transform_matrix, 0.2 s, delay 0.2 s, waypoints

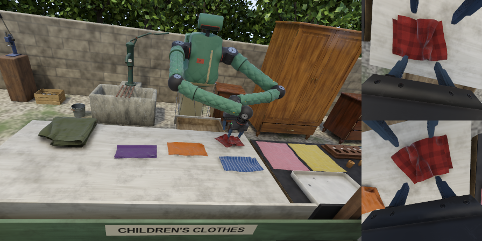R 809 148 896, -22 -1 -98, -4 100 0, 69. L 700 146 887, 20 1 -98, 3 -100 0, 68. Base. Camera 1838 -406 1565, -86 14 -48, 9 99 12
right matrix: -0.976 -0.038 -0.215 0.809 -0.038 0.999 -0.008 0.148 0.215 0.000 -0.977 0.896; gripper: 0.069
left matrix: 0.978 0.034 0.204 0.700 0.034 -0.999 0.007 0.146 0.204 0.000 -0.979 0.887; gripper: 0.068
base: 0.000 0.000 0.000

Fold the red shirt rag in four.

right matrix: -0.976 -0.038 -0.215 0.809 -0.037 0.999 -0.008 0.138 0.215 0.000 -0.977 0.876; gripper: 0.055
left matrix: 0.980 0.034 0.198 0.704 0.033 -0.999 0.008 0.131 0.198 -0.001 -0.980 0.877; gripper: 0.056
base: -0.001 0.000 0.000
